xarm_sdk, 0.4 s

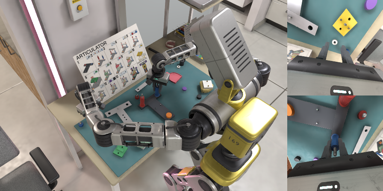R 439 -19 69, 0 0 -100, 90 43 0, 21. L 540 345 56, -1 0 -100, -13 99 0, 38. Base. Camera -203 657 1138, 48 -43 -77, -67 -74 -1
right.set_servo_cartesian([439.5, -19.4, 69.2, 180.0, 0.0, 115.6])
right.set_gripper_position(163)
left.set_servo_cartesian([540.1, 345.1, 56.3, -179.9, -0.3, -172.3])
left.set_gripper_position(297)
base.move(0.0, 0.0, 0.0)

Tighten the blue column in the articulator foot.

right.set_servo_cartesian([440.1, -18.7, 69.1, 180.0, 0.0, 61.1])
right.set_gripper_position(102)
left.set_servo_cartesian([540.0, 345.1, 56.5, -179.9, -0.3, -172.3])
